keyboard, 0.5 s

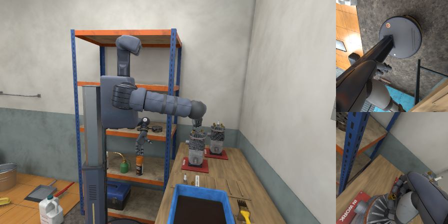R 210 345 1169, 0 100 0, 15 0 99, 8, tips 18 31 107, 18 64 108, 7 43 74, -10 41 64, -21 39 59. L -134 483 1114, 42 40 -81, 60 -80 -9, 96, tips 15 12 123, 21 -106 124, 4 -106 125, -13 -107 122, -28 -104 102. Base. Camera 602, 1 18 98, 100 -5 0

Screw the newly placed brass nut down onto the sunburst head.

R> a1 q18 x8 thumb 0 2 -3 index 0 -3 -3 middle 0 0 -3 ring 0 0 -3 little 1 0 -3
